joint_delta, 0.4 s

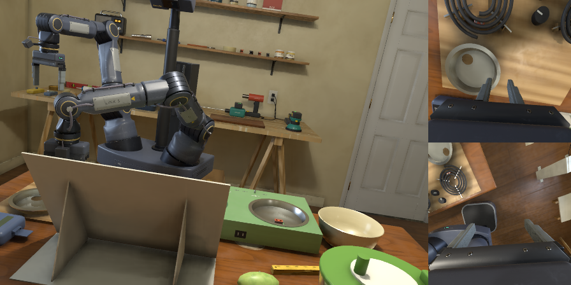R joints 1 -9 0 99 -20 90 -1, 322 -319 311, 0 0 -100, 1 -100 0, 110. L joints -6 62 31 61 -47 78 -115, 583 27 92, -1 1 -100, -40 92 1, 34. Torso joints 431. Base. Camera 1312 705 502, -92 -31 -25, -35 93 14

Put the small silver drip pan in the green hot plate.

L504525491509490462504500 B500500500
